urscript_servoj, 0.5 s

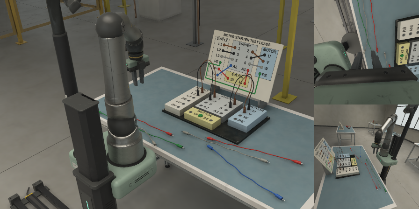R joints -39 -5 -3 126 0 60 -48, 310 194 1123, 0 0 -100, 99 -11 0, 26. Torso joints 565. Base. Camera -710 -1002 1888, 60 63 -49, 70 -71 -7
servoj([-0.6847, -0.0901, -0.0593, 2.1938, -0.0064, 1.0390, -0.8357])
rq_move(196)
set_torso([0.565])
set_base([0.000, 0.000, 0.0000])

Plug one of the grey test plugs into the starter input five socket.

servoj([-0.6802, -0.0424, -0.0452, 2.2147, -0.0702, 1.0296, -0.7412])
